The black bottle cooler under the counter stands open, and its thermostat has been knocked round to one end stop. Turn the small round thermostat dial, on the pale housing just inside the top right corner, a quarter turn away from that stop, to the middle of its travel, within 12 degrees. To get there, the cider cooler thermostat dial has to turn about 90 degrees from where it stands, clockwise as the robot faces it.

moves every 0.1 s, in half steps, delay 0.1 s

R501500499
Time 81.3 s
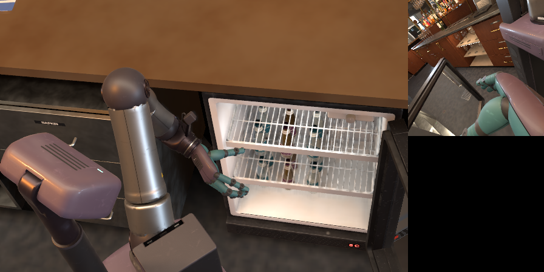C552 R478846480590543507502513401096t515488623i521606624m504606625r487607622l472604602e424744468

Rm500498500
Ri498500500m500481499r500489501l500498501
Ri496500500m500456485r500458494l502476507
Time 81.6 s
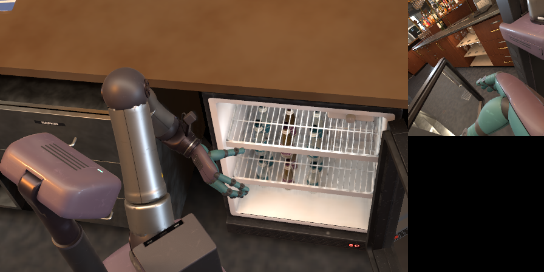C552 R478846480590543507502513401096t515488623i521606624m504602625r487605622l472604602e424744468

Ri495500500m502444462r502436467l506446496
Rm502457456r503447447l507438468
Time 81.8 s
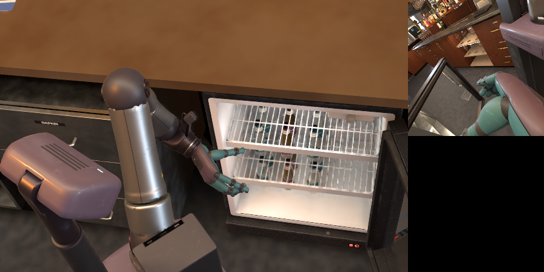C552 R478846480590543507502513401082t515488623i518606624m504563611r488565615l474579609e424744468

Ri498500500m502481467r502475452l504460454
Rm501495486
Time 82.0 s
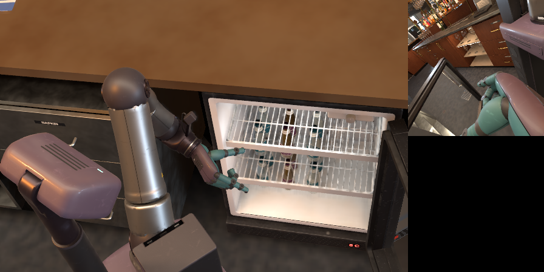C552 R478846480590543507502513401072t515488623i516604624m506546586r490540582l478542588e424744468

Rm500498493l501500483
Rt500501500i499499500m500500495r500500498l501500495
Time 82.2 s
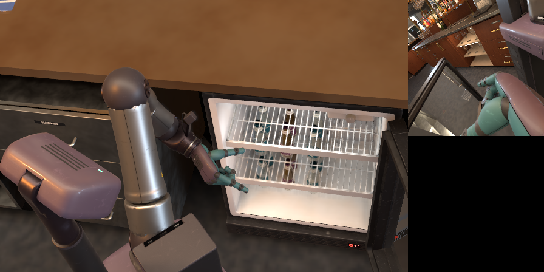C552 R478846480590543507502513401072t515488623i516605624m506543578r490540567l478539563e424744468

R510504502499496496500t500511501i499489501l501500497
R525512510495490491500t500512501
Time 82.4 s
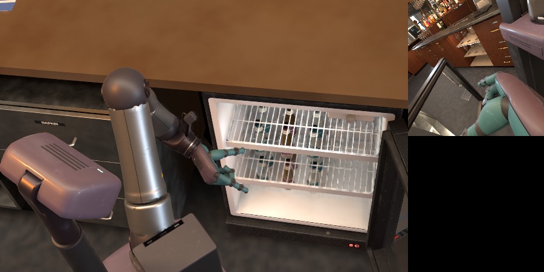C552 R478846481590543508502513401067t515491624i515602625m506544574r490540567l479539561e424744468

R548524521491482484500t500515501i500485501
R567536534489474478500t500513500i500487500l500500499
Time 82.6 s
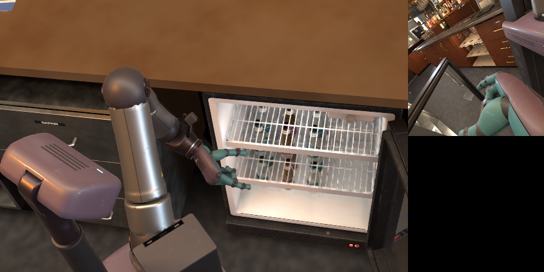C552 R481848482591540510507510401054t515500624i515593625m506544574r490540567l479539560e424747472

R581544540486468472500t500513500i500487500
R587548541485464471500t500513500i500488500
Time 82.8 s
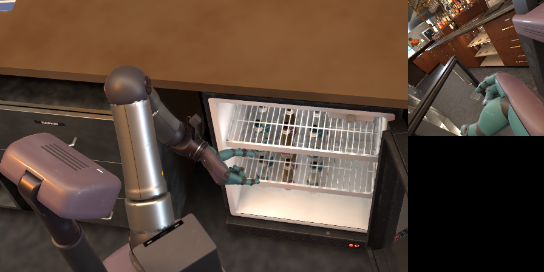C552 R488851486593533517516506401041t515508624i515584625m506544574r490540566l478539560e423753478

R587548541486462469500t500502500i500498500
R587548541486460469500t500513499i501488499m500500499r500501498l501500499
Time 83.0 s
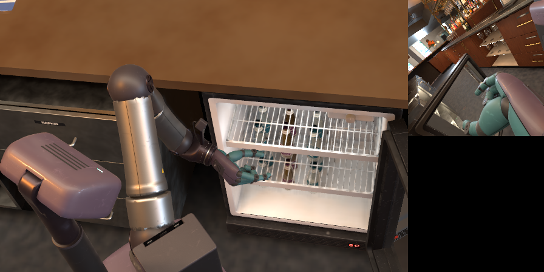C552 R495855490593526525526499403033t515514624i515579625m506544574r490540566l478539560e422761486

R585546539486460469500t500502500i500496500m500500501r500501500l501500500
R584546541486460472500t500503500i500496500m500500501e503616567
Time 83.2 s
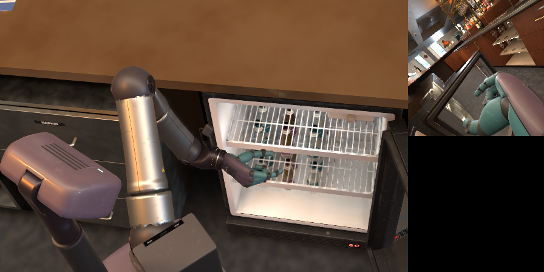C552 R502858493592519534536493407025t515519624i515573625m506544573r490540565l479539559e421770492

R584544541486460472500t500504500i500495500m500500501e509620559
R583544539486460472500t501519496i502481496m500500497r500500498l500500498e514624552
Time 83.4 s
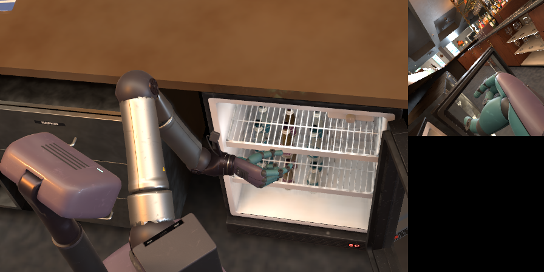C552 R509862497589513544545486412026t515518624i515574625m506544574r490541566l479539560e422780497

R583544539486460472500t499500500i500499500m500499500r500499500l499500500e516632545
R581544538486458472500t499496501i499506501m500500501l500500501e525634537
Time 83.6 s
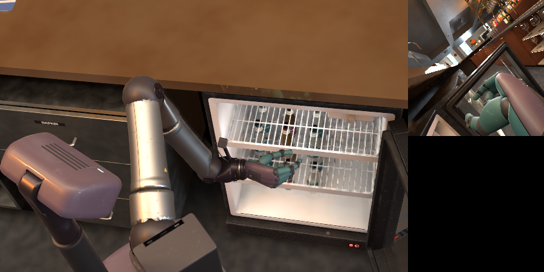C552 R516865501584508553553478418009t516529623i516562623m506544573r490540565l479539559e423790501

R581542540487458474500t499490502m500500502r500500501l500500501
R580540539487458474500
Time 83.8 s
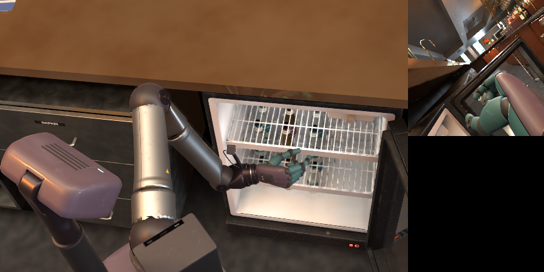C552 R522869505578504562561471426023t514520624i515573626m506543574r490540566l478539560e426802504

R580538539487458474500
R580538539487458474500
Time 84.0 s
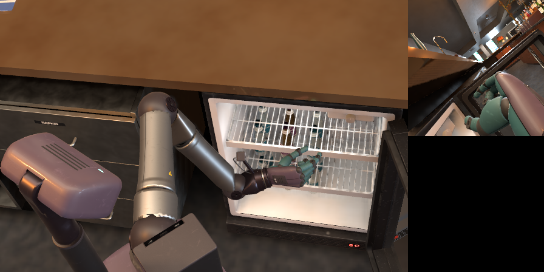C552 R527871508572502569565465433024t514519625i515574626m506544574r490540566l478539560e427807505

R580536539486458475500e556626491
R580534539487458477500e566618481
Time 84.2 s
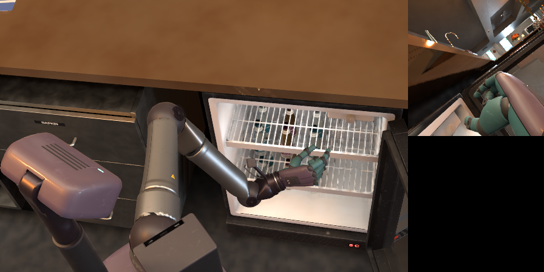C552 R535875513561499579571456445025t514519625i515574626m506544574r490540566l478539560e433824505

R578534537487458477500e577612472
R577532539487456477500e582608462
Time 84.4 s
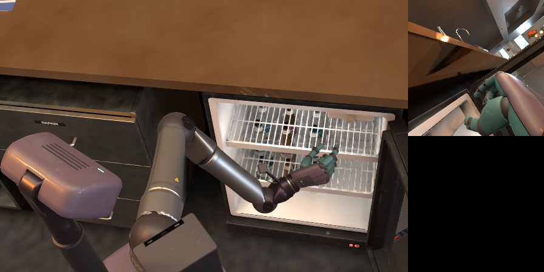C552 R541878516551498586573449455025t514519625i515574626m506544574r490540566l478539560e439833503

R574530539489458478500e595588456
R570526537489460478500e609560451
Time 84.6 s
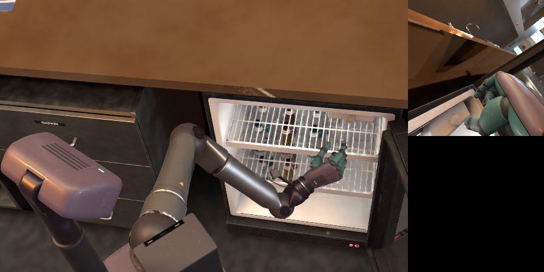C552 R547881520540498592575443466025t514519625i515574626m506544574r490540566l478539560e446841500

R559520531491466481500e606536454
R545514521492474485500e586522461
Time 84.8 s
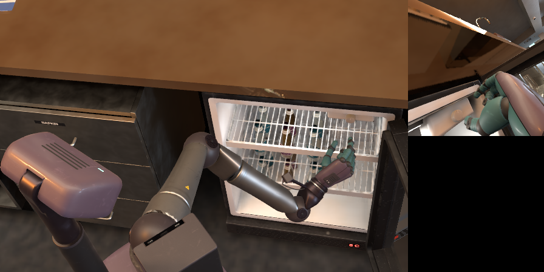C552 R553883523530499595574438476025t514519625i515574626m506544574r490540566l478539560e455845496

R528508513495482491500e558514472
hold
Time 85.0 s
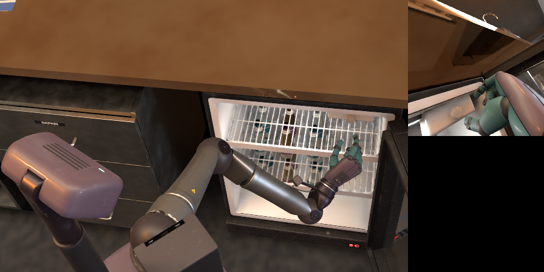C552 R555884525525500597574435480025t514519625i515574626m506544574r490540566l478539560e459846494

R506498500
hold
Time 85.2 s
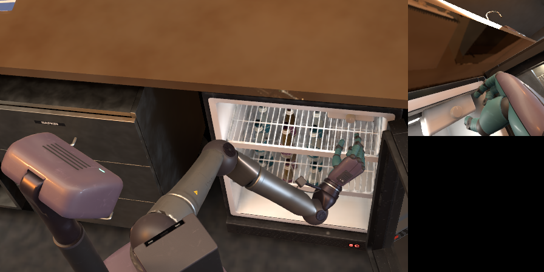C552 R556884525523500597573434483025t514519625i515574626m506544574r490540566l478539560e462846492

hold
hold
